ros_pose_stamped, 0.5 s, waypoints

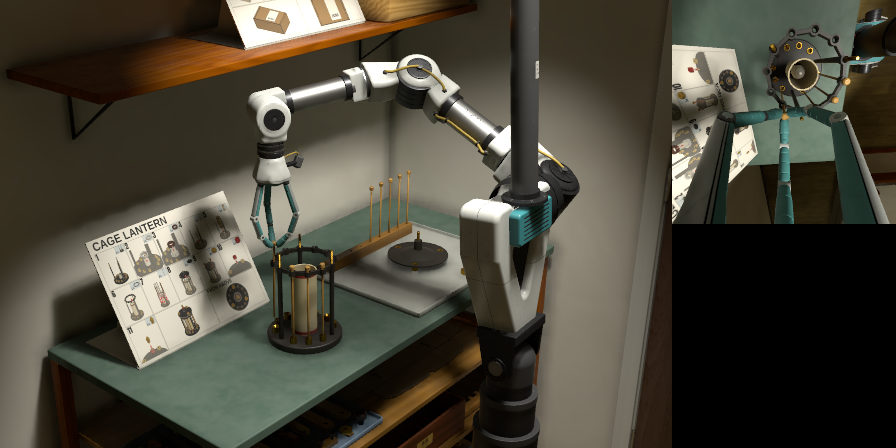R 539 134 248, -2 2 -100, -81 59 2, 6, tips 0 -9 198, 10 5 199, -8 5 199. Base. Camera -777 1592 1108, 57 -73 -38, -79 -61 0
pose: {position: {x: 0.5385, y: 0.1340, z: 0.2484}, orientation: {x: 0.455, y: -0.890, z: -0.012, w: 0.002}}
gripper: {position: 0.0065}
thumb: {thumb_x: 0.0000, thumb_y: -0.0087, thumb_z: 0.1981}
index: {index_x: 0.0096, index_y: 0.0053, index_z: 0.1986}
middle: {middle_x: -0.0078, middle_y: 0.0050, middle_z: 0.1986}
base: {forward: 0.0000, left: 0.0000, turn_left: 0.000}

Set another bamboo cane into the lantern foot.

pose: {position: {x: 0.5401, y: 0.1338, z: 0.2143}, orientation: {x: 0.455, y: -0.891, z: -0.015, w: 0.009}}
gripper: {position: 0.0000}
thumb: {thumb_x: 0.0000, thumb_y: 0.0023, thumb_z: 0.1942}
index: {index_x: -0.0072, index_y: -0.0038, index_z: 0.1909}
middle: {middle_x: 0.0088, middle_y: -0.0033, middle_z: 0.1911}
base: {forward: 0.0000, left: 0.0001, turn_left: 0.000}
